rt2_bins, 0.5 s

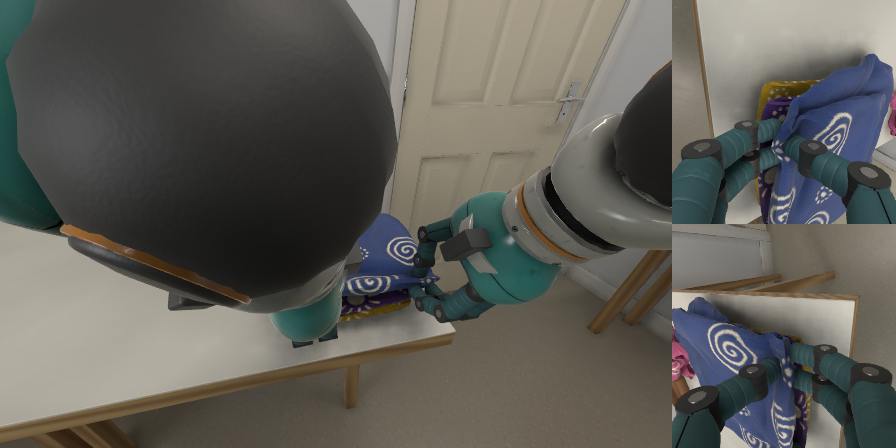R 388 -167 864, 56 11 -82, -83 2 -56, 3, tips 0 -9 143, 12 11 145, -12 10 145. L 393 -32 862, 56 -9 -82, 83 2 56, 0, tips 0 7 142, 12 -9 146, -12 -7 145. Base. Head -12 30. Camera 197 -19 1068, 85 -18 -50, -21 -98 0

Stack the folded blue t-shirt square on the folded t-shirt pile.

0 128 128 129 128 128 128 221 128 105 139 128 145 135 128 147 136 128 129 128 128 128 128 219 128 151 137 128 109 134 128 110 135 128 128 128 128 128
